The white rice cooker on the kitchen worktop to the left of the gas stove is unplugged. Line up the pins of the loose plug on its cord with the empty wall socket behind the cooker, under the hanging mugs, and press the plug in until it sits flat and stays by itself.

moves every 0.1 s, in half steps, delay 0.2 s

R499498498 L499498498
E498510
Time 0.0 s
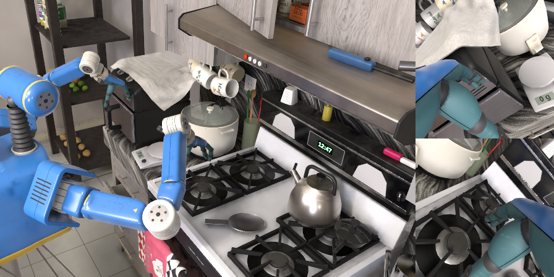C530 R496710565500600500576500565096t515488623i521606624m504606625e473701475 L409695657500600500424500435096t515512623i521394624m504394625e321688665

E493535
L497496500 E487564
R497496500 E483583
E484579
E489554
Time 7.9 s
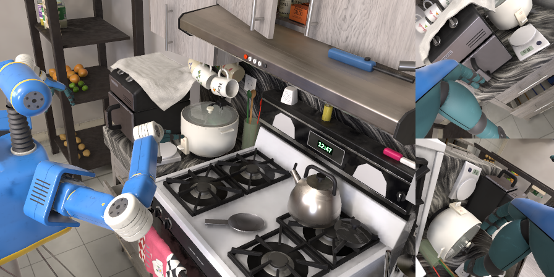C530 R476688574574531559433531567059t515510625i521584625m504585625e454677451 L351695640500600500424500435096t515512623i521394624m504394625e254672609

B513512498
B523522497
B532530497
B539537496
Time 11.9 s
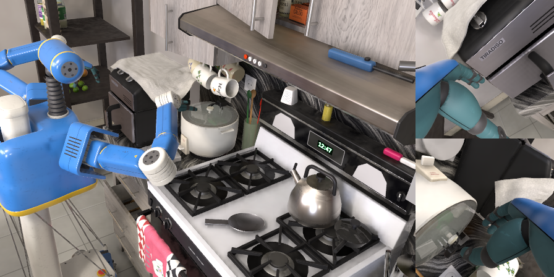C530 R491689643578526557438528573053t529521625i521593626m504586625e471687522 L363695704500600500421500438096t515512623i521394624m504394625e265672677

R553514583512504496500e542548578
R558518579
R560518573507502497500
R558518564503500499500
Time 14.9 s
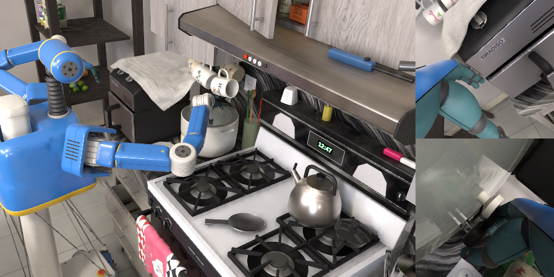C530 R525701681580519557440522577052t529521625i521591626m504585625e484704559 L363695704500600500421500438096t515512623i521394624m504394625e265672677

Rt500510498i500493500
Rt500510498i500493500
Rt500510498i500494500
Rt501510498i500494500
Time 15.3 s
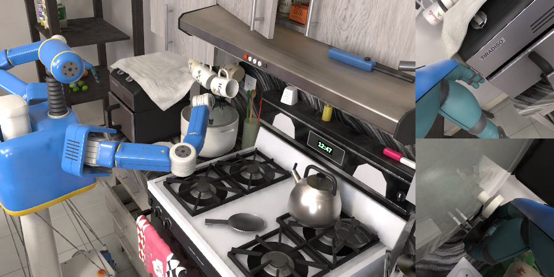C530 R525701681580519557440522577034t528534623i522582626m504583625e484704559 L363695704500600500421500438096t515512623i521394624m504394625e265672677

Rt501510498i500493500
hold
Rt501510497
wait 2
R493494493498498499500t506509497
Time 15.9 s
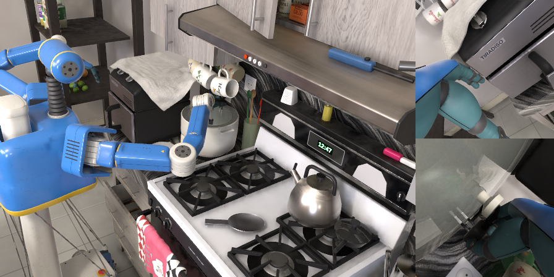C530 R525701681580519557440522577031t529537624i522583627m504583625e484704559 L363695704500600500421500438096t515512623i521394624m504394625e265672677

R486488488497496498500t507509497
R477478480496494495500t507509497
R470472476494492494500t505508497
R466464471493492496500t500506498i500493499
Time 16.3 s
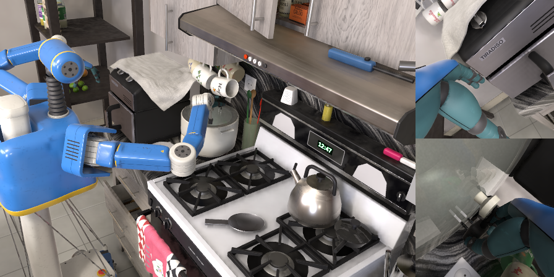C530 R524700680580519558439524576030t534538623i522583627m504583625e484703558 L363695705500600500421500438096t515512623i521394624m504394625e265672677

R466460468492492497500t495505499i500494500
R469458468490492501500
R472462470491494503500
R478466476492496505500
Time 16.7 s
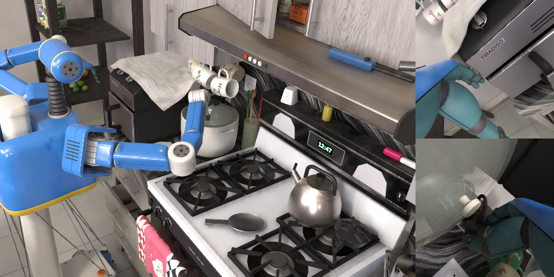C530 R518694675577520561436529571030t536538623i522583626m504583625e484699553 L363695705500600500421500438096t515512623i521394624m504394625e265672677

R484476480495498504500
R492484487
hold
R498496496500498500500
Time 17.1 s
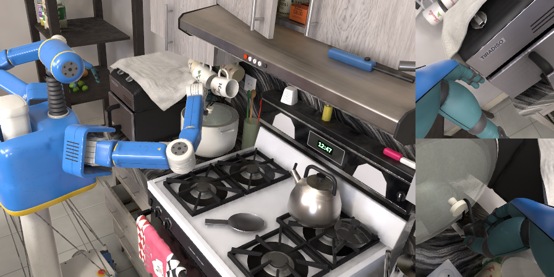C530 R514689671575524561434531568030t534539623i522584627m504583625e483695550 L363695705500600500421500438096t515512623i521394624m504394625e265672677

hold
hold
hold
hold
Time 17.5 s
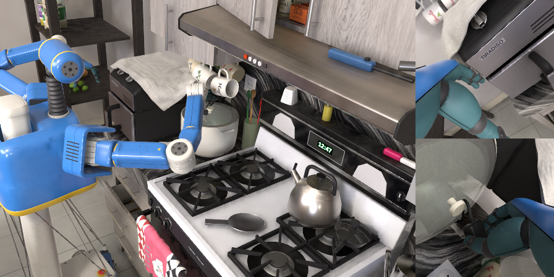C530 R514689671575524562433531568030t534539623i522584627m504583625e483695550 L363695705500600500421500438096t515512623i521394624m504394625e265672677

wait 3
Rt495520492i499486499m500489500
Rt495521491i499484499m499492503
Rm499491501
Rt497519492m499490501
Rt497518493m500487499
Rt498517493m500486498
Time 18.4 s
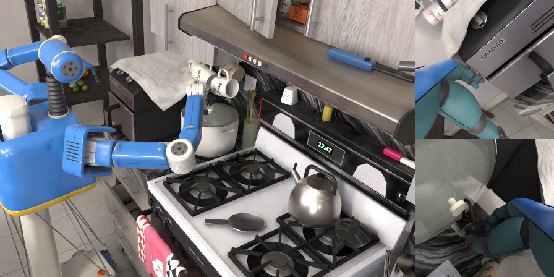C530 R514689671575524562433531568025t533541622i520585627m503578628e483695550 L363695705500600500421500438096t515512623i521394624m504394625e265672677

hold
Ri502485499m501491498
hold
hold
